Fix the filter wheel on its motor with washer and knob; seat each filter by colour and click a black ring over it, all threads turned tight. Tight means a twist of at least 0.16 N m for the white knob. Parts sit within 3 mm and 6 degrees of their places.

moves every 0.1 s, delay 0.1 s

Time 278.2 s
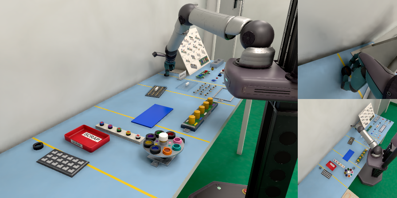C524 R531628639500600504502496600018t517523606i517568608m506543572r490540565l479539558e547523541

R500465499t500505499i501493498m500500497r500500497
R500454498i501492497m500500497l501501498
R498445495500498500500t499506498m500500497r500501498l501501498
R496442487499496500500
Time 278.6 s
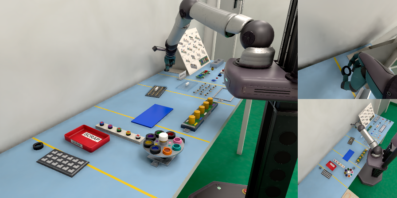C524 R531617639500600504502496600017t517523607i517568608m506543569r490540561l479540556e547516539

R488446468499489500500t500508497i502491496m500500497r500501498l500500498
R480454448500483500500
R473468431500477500500t501509496i502489495m500501498r499501497l500500498
R470482422500474500500
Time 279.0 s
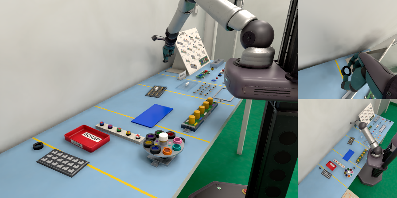C524 R526600628499600504489496599017t517524607i518568608m506544566r491541559l479540554e550498533

R470493417500472500500t501510496m500501498l500501498
R472498416500471500500r500501498
R473499414499470500500
R475499414499470500500
